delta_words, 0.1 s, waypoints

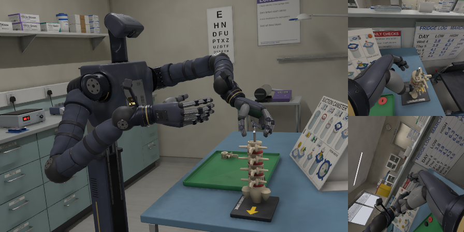R 57 139 1054, 83 -17 54, 56 9 -83, 96, tips 15 -12 123, 21 106 124, 4 106 125, -13 107 122, -28 104 102. L 237 261 1099, -14 78 -61, -97 3 26, 50, tips 15 -14 124, 24 -79 125, 6 -79 125, -10 -41 65, -21 -40 59. Camera 492, -1 17 99, 100 7 0

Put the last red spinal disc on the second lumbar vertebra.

R right 1 up 1 away 2 ccw 1 L right 6 up 1 away 17 tipaway 0 open 1t500500500i500500500m500500500r500501500l501500500
